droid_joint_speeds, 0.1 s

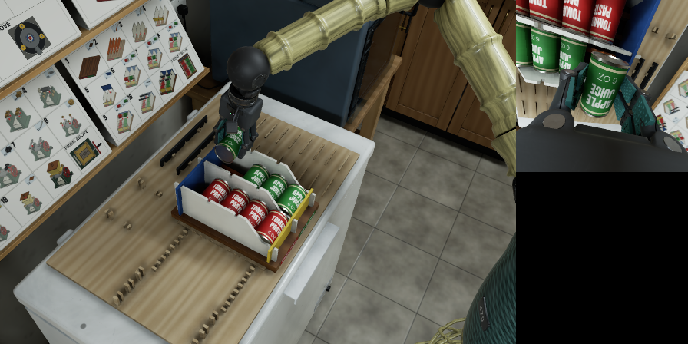R joints 134 52 47 106 -75 -76 -24, 742 -343 1038, 13 -7 -99, 91 -39 15, 53. Torso joints 577. Camera 600 486 1884, 6 -66 -75, -99 -14 4

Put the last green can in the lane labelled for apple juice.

[0.01, 0.03, 0.00, 0.04, -0.02, 0.05, 0.03, 0.61, 0.000]
